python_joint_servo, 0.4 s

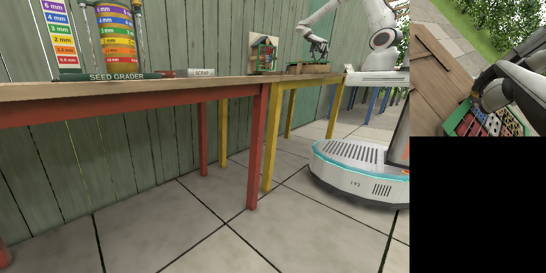R joints 17 21 93 -63 129 109, 448 -208 920, -6 0 -100, -98 -17 6, 17, tips 22 46 176, 33 84 178, 9 85 178, -15 61 79, -31 59 72. Torso joints 399. Base. Camera 29 1580 807, 67 -67 -33, -71 -70 -2
arm.servo_j([0.299, 0.366, 1.624, -1.102, 2.244, 1.900])
arm.gripper.move(0.017)
arm.move_thumb(0.022, 0.046, 0.176)
arm.move_index(0.033, 0.084, 0.178)
arm.move_middle(0.009, 0.085, 0.178)
arm.move_ring(-0.015, 0.061, 0.079)
arm.move_little(-0.031, 0.059, 0.072)
torso.move(0.399)
base.move(0.000, 0.000, 0.000)

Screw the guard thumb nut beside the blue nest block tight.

arm.servo_j([0.399, 0.440, 1.518, -1.007, 2.406, 2.083])
arm.gripper.move(0.002)
arm.move_thumb(0.023, 0.060, 0.172)
arm.move_index(0.032, 0.075, 0.175)
arm.move_middle(0.008, 0.077, 0.174)
arm.move_ring(-0.014, 0.060, 0.079)
arm.move_little(-0.030, 0.059, 0.073)
